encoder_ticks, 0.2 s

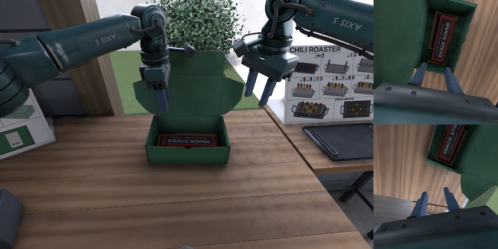R joints 107 34 -91 79 -79 97 -77, 539 -185 215, 7 2 -100, 84 54 7, 40. L joints 100 15 -88 63 -82 93 -43, 571 62 180, 5 -9 -99, -100 3 -5, 45. Torso joints 368. Base. Camera 116 0 449, 79 0 -61, 0 -100 0
3267,2437,1009,2945,1145,3153,1170,40,3189,2219,1048,2762,1117,3107,1559,45,368,0,0,2048

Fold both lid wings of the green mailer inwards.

3283,2383,1003,2888,1143,3155,1346,34,3243,2255,1027,2771,1126,3140,1533,34,369,0,0,2048
